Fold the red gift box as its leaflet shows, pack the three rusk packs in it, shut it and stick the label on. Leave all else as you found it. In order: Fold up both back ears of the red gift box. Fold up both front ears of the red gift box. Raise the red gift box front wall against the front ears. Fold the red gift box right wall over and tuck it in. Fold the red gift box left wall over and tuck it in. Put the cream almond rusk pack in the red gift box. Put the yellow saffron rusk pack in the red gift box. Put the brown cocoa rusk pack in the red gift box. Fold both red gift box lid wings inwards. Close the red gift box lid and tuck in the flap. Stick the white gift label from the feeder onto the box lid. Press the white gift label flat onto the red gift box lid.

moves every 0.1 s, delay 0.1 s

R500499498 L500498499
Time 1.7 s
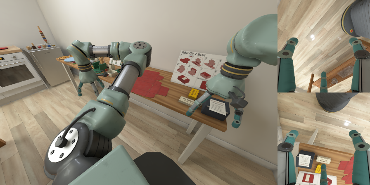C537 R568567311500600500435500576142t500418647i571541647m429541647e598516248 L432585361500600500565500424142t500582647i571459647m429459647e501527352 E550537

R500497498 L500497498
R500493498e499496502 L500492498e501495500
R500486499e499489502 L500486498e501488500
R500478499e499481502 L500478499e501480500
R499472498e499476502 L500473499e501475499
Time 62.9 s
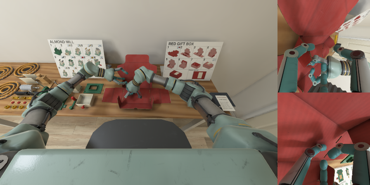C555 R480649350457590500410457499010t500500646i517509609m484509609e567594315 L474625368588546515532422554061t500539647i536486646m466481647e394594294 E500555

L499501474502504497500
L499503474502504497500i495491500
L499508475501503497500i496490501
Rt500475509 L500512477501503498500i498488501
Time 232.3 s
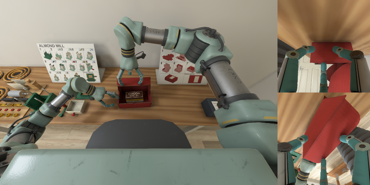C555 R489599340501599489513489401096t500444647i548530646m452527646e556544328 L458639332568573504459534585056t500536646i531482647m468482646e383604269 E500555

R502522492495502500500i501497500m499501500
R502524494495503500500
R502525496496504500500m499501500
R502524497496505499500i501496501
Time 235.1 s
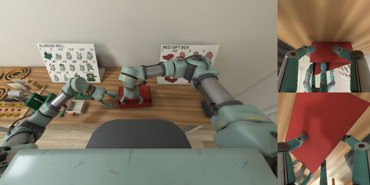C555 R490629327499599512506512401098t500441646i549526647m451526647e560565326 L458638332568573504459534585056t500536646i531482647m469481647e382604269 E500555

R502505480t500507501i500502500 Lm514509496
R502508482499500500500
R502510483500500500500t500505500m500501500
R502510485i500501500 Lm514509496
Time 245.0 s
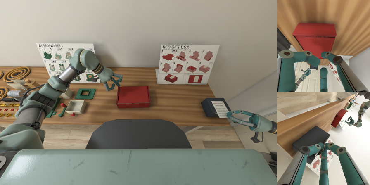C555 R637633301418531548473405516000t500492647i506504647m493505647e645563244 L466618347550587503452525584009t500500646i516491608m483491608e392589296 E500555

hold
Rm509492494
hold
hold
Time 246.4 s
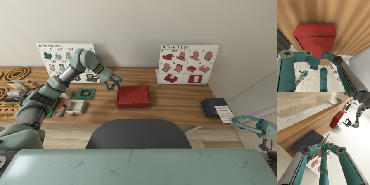C555 R636627290418531548473405516000t500492647i505504646m493505646e646551238 L466617347550587503452525584009t500500646i516491608m483491608e391589297 E500555

R473462483501500503500e498458477
R454473499501499505500e497469483
R438485514502499506500
R429494524502499507500
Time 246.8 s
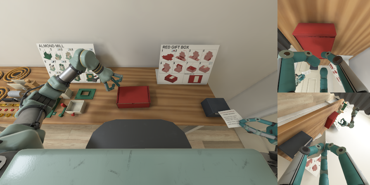C555 R626615285417528549477404515000t500492647i505504646m493505646e646539232 L466618347550587503452525584009t500500646i516491608m483491608e392589297 E500555

R428496527502500507500
R427497528502500507500
R427497528502500506500
R427498527501499506500
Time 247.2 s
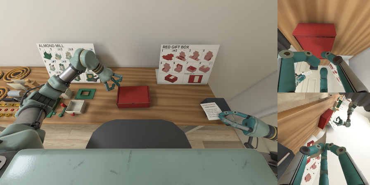C555 R601614295415519549485402513000t500492647i505504646m493505646e646541233 L467618347550587503452525584009t500500646i516491608m483491608e392589297 E500555

R427498527501499506500
R427498527501500507500
R427498527502500507500
R427498527502500506500
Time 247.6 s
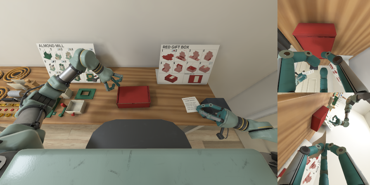C555 R575613305413512549493401511000t500492647i505504646m493505646e646552240 L467617347550587503452525584009t500500646i516491608m483491608e392589297 E500555

R427497527502500506500 L502501502
R427498527502500506500 L506506510500501500500
R427498527501500506500e482556539 L508508513500502500500
R427498527501500506500e476558541 L506506511
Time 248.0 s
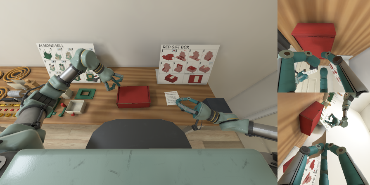C555 R550613315413503548501400509000t500492647i505504646m493505646e643571251 L468619349550587502452525584009t500500646i516491608m483491608e394589299 E500555

R427498527501499506500e468562540
R427498526502499507500e461567535
R427498527502500507500e453569531
R427498527502500506500
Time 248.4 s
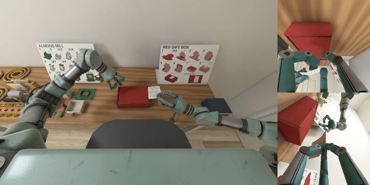C555 R524613324412495547509401507000t500492647i505504646m493505646e630594263 L469620351550587502453525585009t500500646i516491608m483491608e395589299 E500555

R439498523501500505500
R462498514
R486499505500501501500
hold
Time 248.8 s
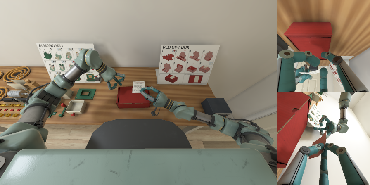C555 R505612331412490547515401506000t500492647i505504646m493505646e617608269 L469620351550587502453525585009t500500646i516491608m483491608e396589299 E500555

hold
hold
hold
hold
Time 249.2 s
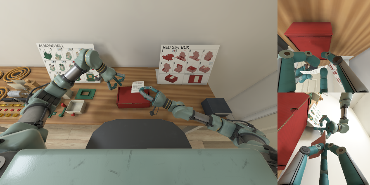C555 R505612332413490548515401506000t500492647i505504646m493505646e617609268 L469620351550587502453525585009t500500646i516491608m483491608e395589299 E500555

hold
hold
R499498501490500501500
R497498502479499502500
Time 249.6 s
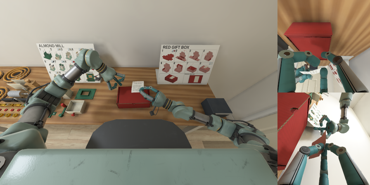C555 R505612332413491548515401508000t500492647i505504646m493505646e617609268 L469620351550587502453525585009t500500646i516491608m483491608e396589299 E500555

R496497503471499503500
R496498502469499503500
R497499503469500503500
R497500504469500502500 L501500499
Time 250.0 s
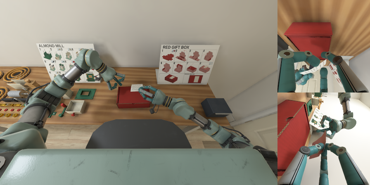C555 R504612333412505548518411542000t500492647i505504646m493505646e608620259 L469620351550587502453525585009t500500646i516491608m483491608e396589299 E500555

R498502505472500502500 L510504499
R498503504474500502500 L520508499
R499507503477500501500 L527512499
R500511502480500500500 L528511499
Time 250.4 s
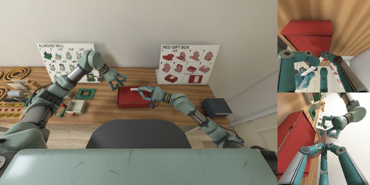C555 R503614335412518544520430569000t500492647i505504646m493505646e605621263 L475623351550587502453525585009t500500646i516491608m483491608e399591300 E500555

R500514501484500499500 L519508499
R500516498487500499500 L510503499
R499516496490500500500
R499515494492500500500
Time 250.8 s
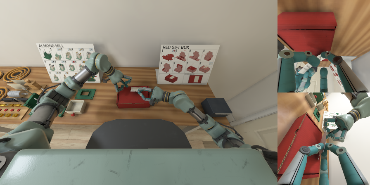C555 R503619335412526540519442579000t500492647i505504646m493505646e605620265 L479625351550587502453525585009t500500646i516491608m483491608e402593301 E500555

R500510495
hold
hold
hold
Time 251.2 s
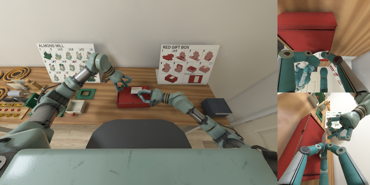C555 R503623334412528539519446582000t500492647i505504646m493505646e605620264 L479625351550587502453525585009t500500646i516491608m483491608e403593302 E500555

R500499500500497500500 L513501496
R500499500500494500500 L526503494
R501498501 L537506492
L536507493
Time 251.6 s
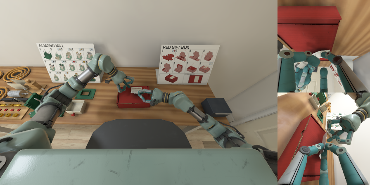C555 R503623334410528534515447583000t500492647i505504646m493505646e607618267 L486627350550587502453525585009t500500646i516491608m483491608e407595303 E500555

L526509494
L515511495
L505512497
L502512497
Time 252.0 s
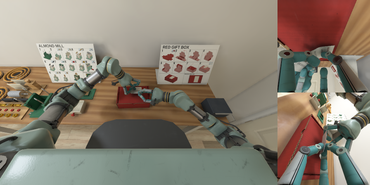C555 R503623334410528534515446583000t500492647i505504646m493505646e607618267 L493631348550587502453525585009t500500646i516491608m483491608e412598304 E500555

L500507498
hold
L500504498t500504503
Lt500505503i501500500
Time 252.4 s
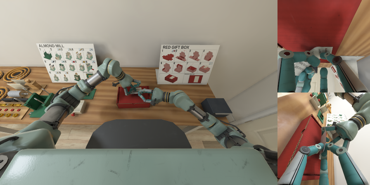C555 R503623334410528534515447583000t500492647i505504646m493505646e607618267 L494632349550587502453525585012t500496644i516491608m483491608e412599303 E500555

Lt500506504
Lt500507504
Lt500508505
Rt500507496i492495495m508495495 Lt500509505
Rt500502499i497498499m503498499 Lt500510505
Rt500499500i501500500m499500500 Lt500510506
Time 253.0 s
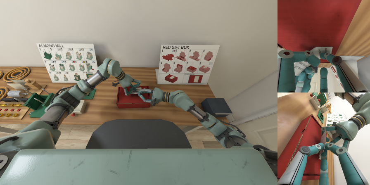C555 R503623334410528534515446583000t500492647i505504646m493505647e607618267 L494632349550587502453525585012t500496644i517491608m483491608e412599304 E500555

Rt500498500i502501500m498501500 Lt500511506
Rt500497500i503502500m497502500 Lt500511506i500499500
Rt500496500i504502500m497502500 Lt500512506
Rt500489500i510505500m492505500 Lt500513507
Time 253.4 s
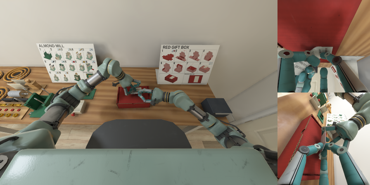C555 R503623334410528534515446583005t500489647i507505647m491506647e607618267 L494632349550587502453525585012t500497645i517491608m483491608e412599304 E500555

Rt500489499m493504500
Rt500490499 L500504498t500514507
Rt500494499m497501500
Lt500515507
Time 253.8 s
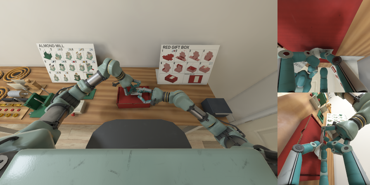C555 R503623335410528534515446583025t500477647i516510647m484510647e607618267 L494632348550587502454525585012t500497645i517490608m483491608e412599304 E500555

hold
R501499497t500500499 Lt500516508
R501500493t500501500
R501501489t500502500 Lt500517508
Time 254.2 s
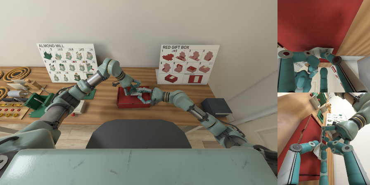C555 R503623334410528534515446583026t500476646i517510647m483510647e607618267 L494632348550586502454525585011t500498646i517490608m483491608e412599304 E500555

R502502486
R502502485t500502500 Lt500518508
R503502485
R504503488 Lt500519508
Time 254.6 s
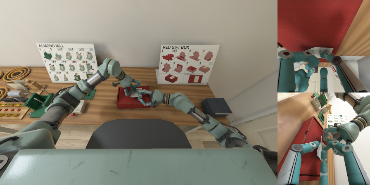C555 R503624330410528534515446583025t500479646i517510647m483510647e608618263 L494631349550586502454525585011t500498646i517490608m483491608e412599304 E500555

R515502491t500501501
R528500493e524485488 L499503500
R540495496e532476487 L499494500
R545491498e534471487 L499485498t500519507
